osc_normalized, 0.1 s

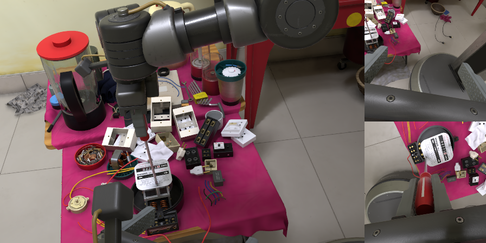R 446 -306 283, 0 0 -100, -3 -100 0, 20. L 369 46 428, -45 -74 -49, -87 50 5, 110. Camera 371 296 808, -1 -75 -66, -99 8 -9

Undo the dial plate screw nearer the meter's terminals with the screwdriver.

[-0.001, 0.012, 0.000, -0.002, 0.001, 0.335, 1.00, 0.000, 0.000, 0.000, 0.000, 0.000, 0.000, -1.00]
